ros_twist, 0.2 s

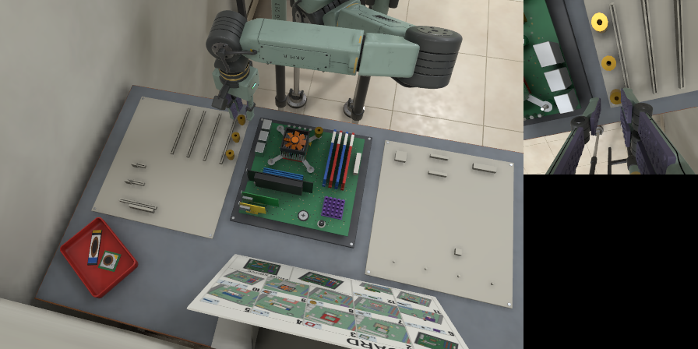R 493 -135 844, 0 0 -100, -23 -97 0, 25. Base. Camera 1014 102 1681, -40 -16 -90, -24 97 -7

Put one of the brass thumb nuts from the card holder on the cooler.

twist: {linear: {x: -0.003, y: -0.032, z: -0.012}, angular: {x: -0.01, y: 0.03, z: 0.20}}
gripper: {position: 0.025}
cmd_vel: {linear: {x: 0.000, y: 0.000}, angular: {z: 0.00}}
